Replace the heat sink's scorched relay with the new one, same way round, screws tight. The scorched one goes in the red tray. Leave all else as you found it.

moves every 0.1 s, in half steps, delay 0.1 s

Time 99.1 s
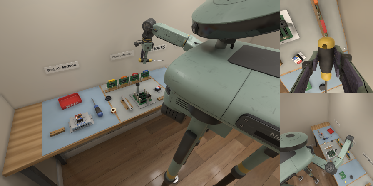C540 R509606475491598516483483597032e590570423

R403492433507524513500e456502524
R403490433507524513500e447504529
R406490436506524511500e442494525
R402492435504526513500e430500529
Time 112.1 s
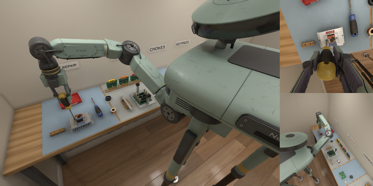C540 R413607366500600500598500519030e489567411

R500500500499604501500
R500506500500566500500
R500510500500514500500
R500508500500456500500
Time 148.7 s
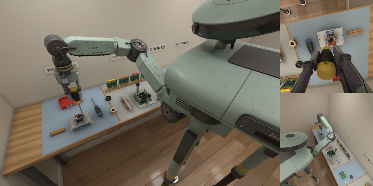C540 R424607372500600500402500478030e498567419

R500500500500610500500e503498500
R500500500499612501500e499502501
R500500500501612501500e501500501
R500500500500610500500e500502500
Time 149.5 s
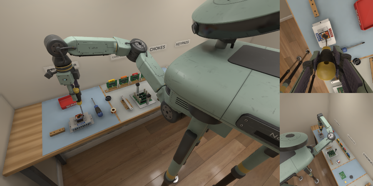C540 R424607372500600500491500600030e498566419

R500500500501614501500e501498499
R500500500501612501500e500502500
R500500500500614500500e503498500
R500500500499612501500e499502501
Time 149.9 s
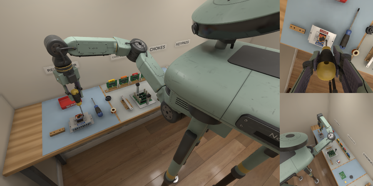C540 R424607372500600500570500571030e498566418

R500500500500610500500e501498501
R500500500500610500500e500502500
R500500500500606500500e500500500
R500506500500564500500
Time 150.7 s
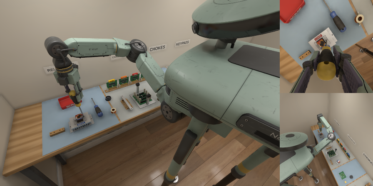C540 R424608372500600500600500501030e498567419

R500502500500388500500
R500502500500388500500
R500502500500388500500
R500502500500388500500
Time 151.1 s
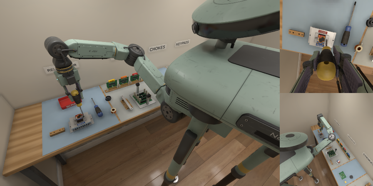C540 R424608372500600500565500576030e495574420

R499502501500386500500e501502501
R499502501500388500500
R500502500501386501500e506492500
R500502500501386501500
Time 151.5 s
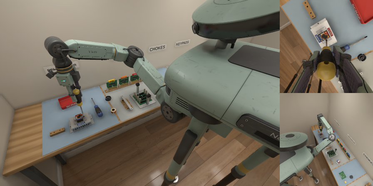C540 R424608372500600500486501599030e494576421

R500502500501386501500e500506503
R499502501500386500500e504496501
R499502501500386500500
R499502501501388501500e506492500
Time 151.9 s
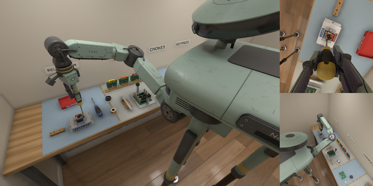C540 R424608372500600500416501554030e494576421

R500502500501388501500
R499502501500390500500e500506503
R497502500500388500500e503496500
R497502500500388500500
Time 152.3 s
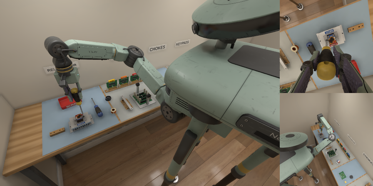C540 R424608372500600500404500472030e494576421

R499502499501388501500e504496501
R500502500499386501500
R500502500499394501500e501506504
R497502500500434500500
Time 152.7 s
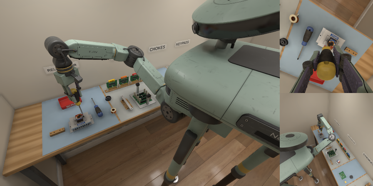C540 R424608372500600500458500409030e494576421

hold
hold
R500502500
hold
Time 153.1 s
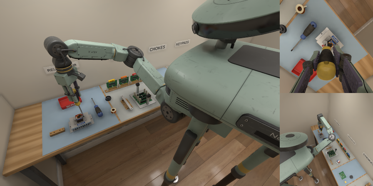C540 R424608372500600500476500403030e494576420

R500494500
R500488500500508500500
R500488500500548503500e510476496
R501494499500590503500e516466496
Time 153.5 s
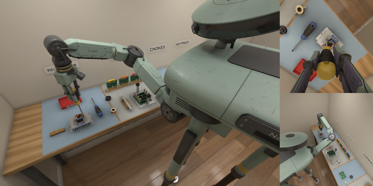C540 R424607372500600500469500405030e494576420

R500498500500608500500
R500500500500612500500
R500500500499612501500
R500498500499610501500e508486497
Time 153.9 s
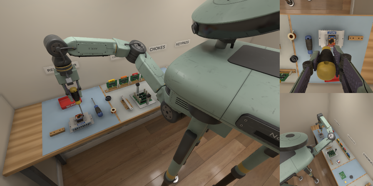C540 R424607372500600500409500458030e497568419

R500498500499612501500e504492499
R500500500500612500500e499504501
R500500500500614500500
R500500500500614500500e497504500
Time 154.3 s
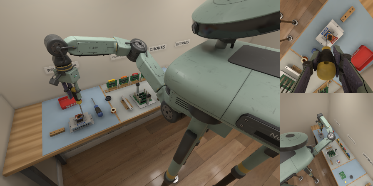C540 R424607372500600500409500541030e498566419

R500500500500610500500
R500502500500612500500e499504501
R500498500501614501500e500500500
R500500500501612501500e499504501
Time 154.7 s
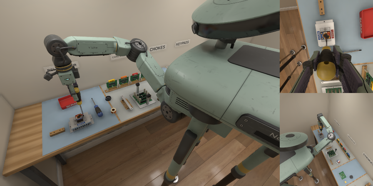C540 R424607372500600500470500595030e498566419

R500500500500612500500e501498499
R499500499499612501500e499504501
R500500500499614501500e503496500
R500500500500614500500e499502501
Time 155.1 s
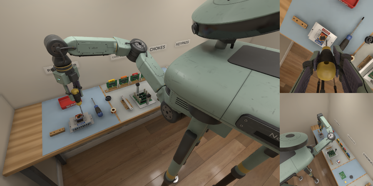C540 R423607372499600500552500585030e498567419

R500500500500614500500e500496497
R500500500500612500500e499502499
R501500501500614500500e501498499
R500500500500604500500e501494499
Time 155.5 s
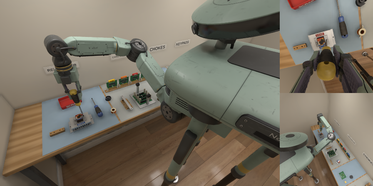C540 R424607372500600500599500516030e498566418

R500506500500566500500e497506503
R500512500500516500500e493520507
R500508500500456500500e489530509
R500502500500410500500e489526506
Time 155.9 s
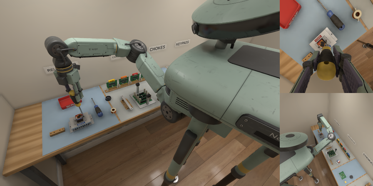C540 R424608372500600500599500483031e498568419

R500502500500390500500
R500502500500386500500
R500502500500386500500
R500502500500386500500e492516503
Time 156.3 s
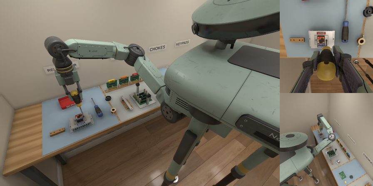C540 R424608372500600500580500560030e495574420

R500502500500386500500e501498501
R500502500500386500500
R500502500500390500500e501502501
R499502501500388500500e503498500
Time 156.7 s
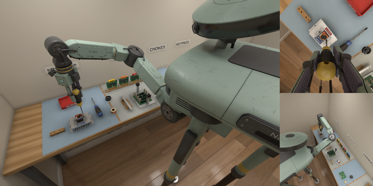C540 R424608372500600500506500600030e494576421

R500502500500388500500e503498500
R500502500501388501500e503496500
R499502501501386501500
R499502501500388500500e501500501
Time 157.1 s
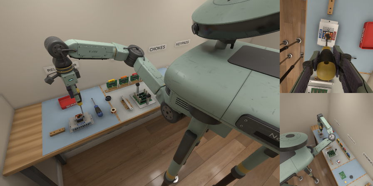C540 R424608372500600500429500570030e495575420

R499502501500388500500
R500502500501388501500e504496501
R499502501500386500500e504494501
R499502501500388500500
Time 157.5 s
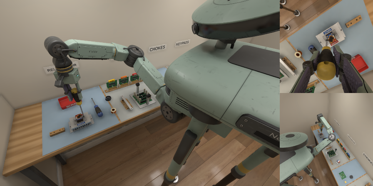C540 R424608372500600500400500492030e494575420

R497502500500388500500e501502501
R497502500500390500500
R500502500499388501500e507492501
R500502500499394501500
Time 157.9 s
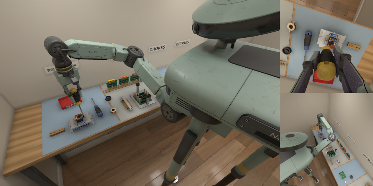C540 R424608372500600500441500419030e494576420

R499502499500436500500e501502501
R499502499500476500500
hold
hold
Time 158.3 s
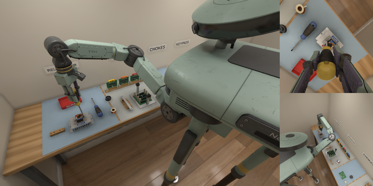C540 R424608372500600500476500403030e494575420

R497494500
R499488499500508500500
R500488500501548501500
R501494501500590503500
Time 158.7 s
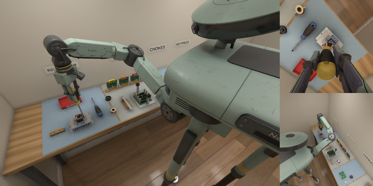C540 R423607372500600500469500405030e494574420

R501498501499608501500
R500500500499610501500
R500500500500614500500
R500498500500612500500e507484496
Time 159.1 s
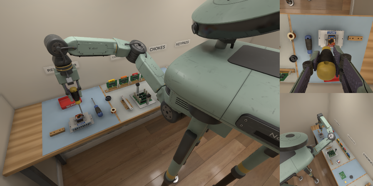C540 R424607372499600500409500458030e498568419

R500498500499610501500
R500500500499614501500e500500500
R501500499500614500500e500502500
R500502500500612500500e496506501
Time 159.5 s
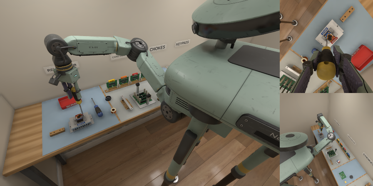C540 R424606372500600500409500541030e499566418

R500500500500610500500e499502501
R500500500500614500500e499506501
R500500500501612501500e501498499
R499500499501614501500e501502501
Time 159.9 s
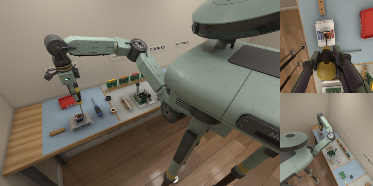C540 R424607372500600500470500595030e498566419

R500498500500614500500e500498500
R500500500499612501500e499504501
R500500500499612501500e501498499
R500500500500612500500e499500499
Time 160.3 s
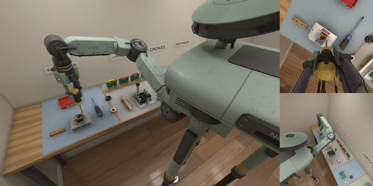C540 R424607372499600500552500585030e498566419

R500498500500614500500e499496499
R500500500500612500500e499504501
R500500500500612500500
R500502500500604500500e500502500
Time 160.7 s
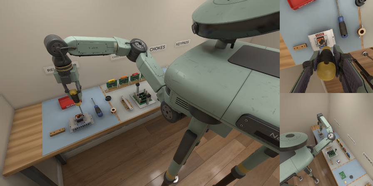C540 R424607372500600500599500515030e498566419

R500506500500562500500
R499512501500512500500e496516507
R500508500500456500500e492524509
R500504500500412500500
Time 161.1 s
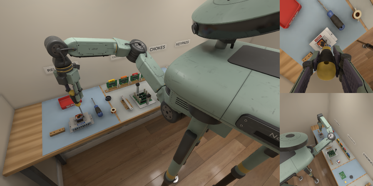C540 R424608372500600500599500484030e498567419

R500502500500392500500e493518504
R500502500500386500500
R500502500500386500500
R500502500500388500500
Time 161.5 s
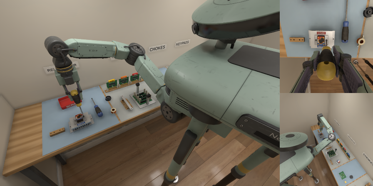C540 R424608372500600500580500560030e496572420

R500502500500384500500e497508503
R500502500500386500500
R500502500501388501500e500502500
R500502500500388500500e503496500
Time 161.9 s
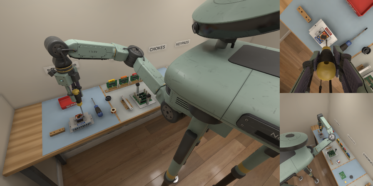C540 R424608372500600500506500600030e494576421

R499502501500388500500
R499502501500386500500e504496501
R499502501501390501500
R500502500501386501500e504498501
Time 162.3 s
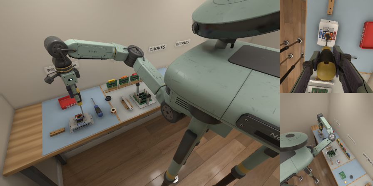C540 R424608372500600500429501571030e494575420

R499502501500386500500e503498500
R499502501500386500500e501500501
R499502501501386501500e504496501
R500502500501388501500
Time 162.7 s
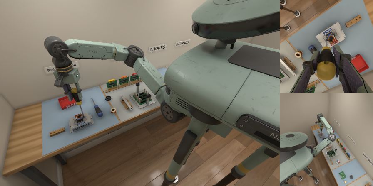C540 R424608372500600500400500492030e494576420

R499502501500388500500e501500501
R497502500500388500500e503496500
R499502499500388500500e503496500
R499502499500396500500e503496500
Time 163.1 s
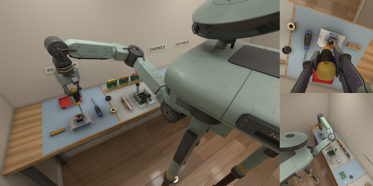C540 R424608372500600500441500419030e494575420

R499502501500436500500
R499502501499478501500
hold
hold
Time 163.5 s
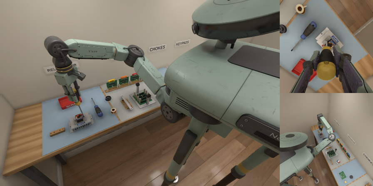C540 R424608372500600500476500403030e495575420

R499494499
R499488499501508501500
R500488500501548501500
R500494500499590501500
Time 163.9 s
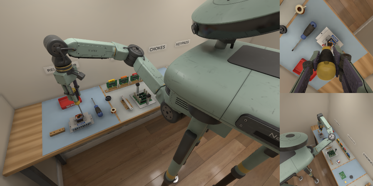C540 R423607372500600500469500405030e495574420

R500498500499608501500
R500498500500610500500
R503500500500614500500
R500500500499612501500e510486498
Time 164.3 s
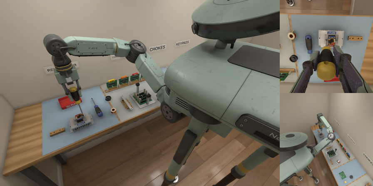C540 R423606372500600500410500457030e497568419

R500500500499614501500e506492500
R500500500500612500500e500500500
R501498499500612500500e501498499
R500500500500612500500e501502501
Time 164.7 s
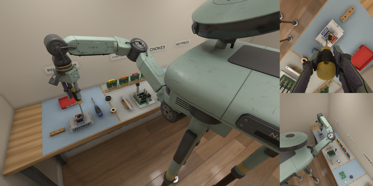C540 R424606372500600500408500540030e499566418

R500500500500612500500e499498499
R500500500500612500500e499502501
R500500500501614501500e499506501
R500500500501610501500e499504501
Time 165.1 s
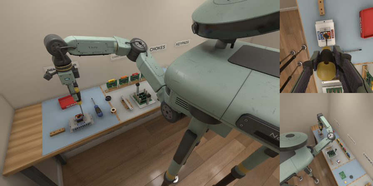C540 R424606372500600500471500596030e499566418

R500500500500612500500e500500500
R499500499499614501500e500500500
R499500499499612501500e500500500
R500500500500612500500e500500500
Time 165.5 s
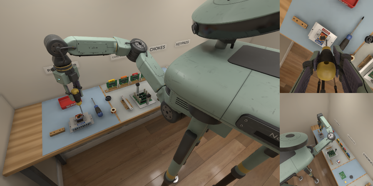C540 R423607372499600500553500585030e498566418

R501500501500612500500e500500500
R500500500500614500500e500500500
R500500500500612500500e499500499
R500500500500604500500e497502500
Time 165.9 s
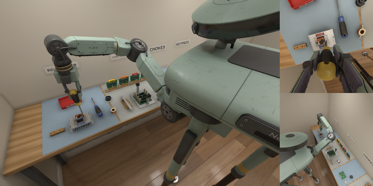C540 R424607372500600500599500515030e498566419

R499506501500564500500
R500510500500516500500
R500508500500456500500
R500504500500412500500
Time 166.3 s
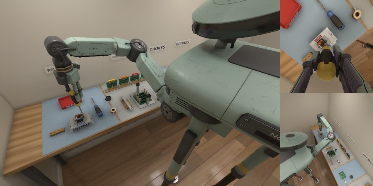C540 R424608372500600500598500483030e498567419

R500502500500392500500
R500502500500390500500
R500502500500386500500
R500502500500386500500
